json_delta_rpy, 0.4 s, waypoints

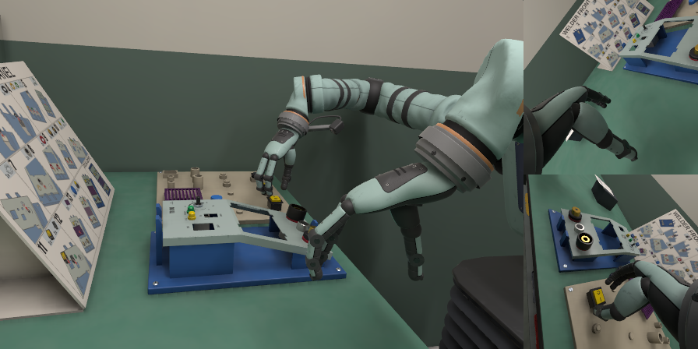R 522 -258 50, 1 0 -100, 76 65 1, 40, tips 13 13 104, 20 65 105, 6 66 105. L 503 132 104, 0 0 -100, -99 15 0, 81, tips 13 10 103, 17 -88 105, 3 -88 105. Base. Camera 661 447 294, -15 -94 -29, -99 13 7

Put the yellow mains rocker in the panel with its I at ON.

{"right": {"position": {"x": -0.2, "y": -2.2, "z": 4.4}, "rotation": {"roll": 0.0, "pitch": 0.2, "yaw": -25.7}, "grip": 0.50, "thumb": {"thumb_x": 0.1, "thumb_y": -0.5, "thumb_z": 0.0}, "index": {"index_x": -0.1, "index_y": -0.2, "index_z": 0.0}, "middle": {"middle_x": 0.0, "middle_y": -0.8, "middle_z": 0.0}}, "left": {"position": {"x": 0.1, "y": 0.1, "z": 0.0}, "thumb": {"thumb_x": -0.2, "thumb_y": 0.8, "thumb_z": -0.1}, "index": {"index_x": 0.0, "index_y": 0.0, "index_z": 0.1}, "middle": {"middle_x": 0.1, "middle_y": -0.1, "middle_z": -0.1}}}
